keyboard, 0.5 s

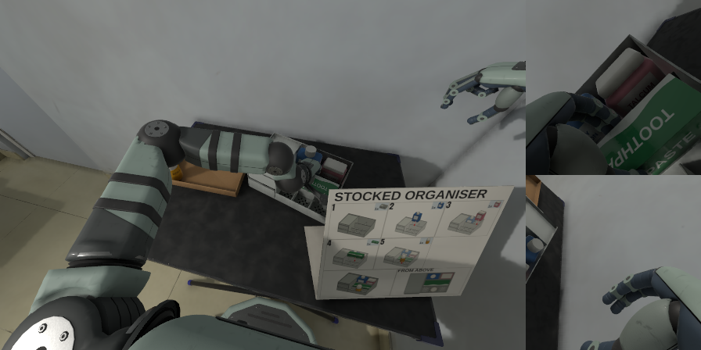R 395 231 348, -2 97 26, -61 -21 76, 40, tips 12 13 105, 20 66 106, 6 65 105, -8 34 55. L 154 507 383, 20 97 16, -48 24 -84, 45, tips 13 -9 104, 20 -66 105, 6 -66 106, -8 -35 47. Base. Head 13 51. Camera 1321, 0 78 62, 100 0 0

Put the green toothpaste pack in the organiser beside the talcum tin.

L> z4 thumb 0 16 2 index 1 -9 1 middle 0 -8 2
